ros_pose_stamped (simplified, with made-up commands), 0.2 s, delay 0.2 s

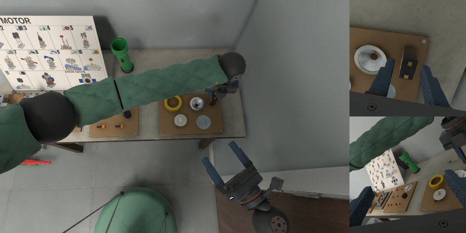R 411 -341 236, 82 57 -7, 49 -76 -43, 110. L 666 -364 80, 0 0 -100, -1 -100 0, 40. Camera 332 -200 789, 31 -1 -95, 5 -100 2
right_pose: {position: {x: 0.4113, y: -0.3405, z: 0.2364}, orientation: {x: -0.730, y: -0.056, z: -0.589, w: 0.342}}
right_gripper: {position: 0.1100}
left_pose: {position: {x: 0.6655, y: -0.3638, z: 0.0798}, orientation: {x: -1.000, y: 0.007, z: -0.001, w: 0.001}}
left_gripper: {position: 0.0403}

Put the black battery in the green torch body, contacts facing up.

right_pose: {position: {x: 0.4113, y: -0.3405, z: 0.2365}, orientation: {x: -0.730, y: -0.057, z: -0.589, w: 0.342}}
left_pose: {position: {x: 0.6651, y: -0.3635, z: 0.0815}, orientation: {x: -1.000, y: 0.006, z: -0.001, w: 0.002}}
left_gripper: {position: 0.0171}
